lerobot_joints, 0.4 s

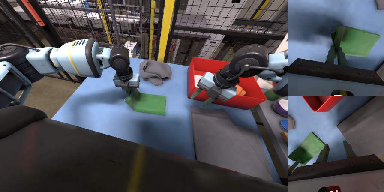R joints 133 43 -109 110 -77 70 -96, 476 -163 138, -1 17 -98, -36 -92 -16, 46. L joints 112 43 -92 111 86 -82 75, 470 162 88, 1 -9 -100, 11 -99 9, 11. Torso joints 406. Base. Head 14 54. Camera 184 18 501, 56 14 -81, 25 -97 0
{"right_j1.pos": 132.6, "right_j2.pos": 42.9, "right_j3.pos": -109.2, "right_j4.pos": 110.0, "right_j5.pos": -76.9, "right_j6.pos": 69.6, "right_j7.pos": -95.9, "right_grip.pos": 42, "left_j1.pos": 112.1, "left_j2.pos": 42.6, "left_j3.pos": -91.7, "left_j4.pos": 111.0, "left_j5.pos": 86.4, "left_j6.pos": -81.6, "left_j7.pos": 74.8, "left_grip.pos": 10, "t1.pos": 405.9, "forward.pos": 0.0, "left.pos": 0.0, "turn_left.pos": 0.0, "pan.pos": 14.4, "tilt.pos": 54.5}

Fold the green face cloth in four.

{"right_j1.pos": 132.6, "right_j2.pos": 43.0, "right_j3.pos": -109.2, "right_j4.pos": 109.9, "right_j5.pos": -76.9, "right_j6.pos": 69.6, "right_j7.pos": -95.9, "right_grip.pos": 42, "left_j1.pos": 114.0, "left_j2.pos": 35.4, "left_j3.pos": -91.3, "left_j4.pos": 108.0, "left_j5.pos": 87.4, "left_j6.pos": -85.8, "left_j7.pos": 79.0, "left_grip.pos": 5, "t1.pos": 405.9, "forward.pos": 0.0, "left.pos": 0.1, "turn_left.pos": 0.0, "pan.pos": 14.4, "tilt.pos": 54.5}
